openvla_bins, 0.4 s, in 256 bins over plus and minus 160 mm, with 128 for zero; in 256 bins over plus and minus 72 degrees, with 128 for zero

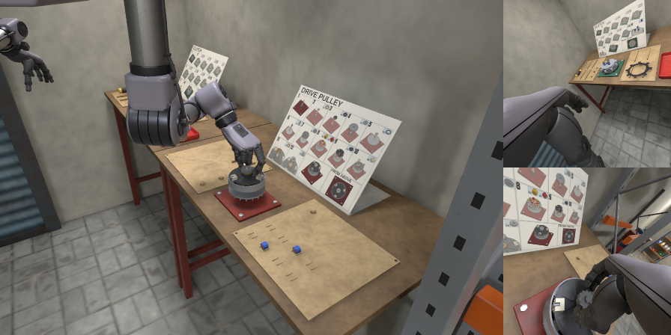R -11 -3 959, -1 86 50, 85 27 -45, 37, tips 18 22 123, 23 72 124, 5 77 125, -12 41 60, -27 39 54. L -777 -307 1190, 0 87 50, -6 50 -86, 96, tips 15 12 123, 26 -105 124, 5 -106 125, -16 -106 122, -40 -102 103. Base. Camera 594, 0 -87 -50

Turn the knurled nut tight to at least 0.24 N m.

128 126 126 128 128 127 115 128 131 129 127 125 128 128 125 127 128 128 130 128 127 130 128 128 128 128 128 128 255 128 128 128 128 128 128 128 128 128 128 128 128 128 128 128 128 128 128
